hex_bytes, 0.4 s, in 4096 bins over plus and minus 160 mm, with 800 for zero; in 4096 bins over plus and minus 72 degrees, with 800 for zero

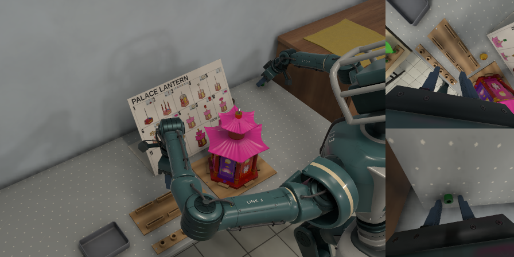R 337 1163 1573, -39 87 31, -64 -1 -77, 39. L -46 1002 849, 0 100 -1, 32 1 95, 47. Base. Camera 1175, 1 68 73, 100 -2 0

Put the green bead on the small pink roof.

7FF804804800800800FFF800800800800800800929800800800
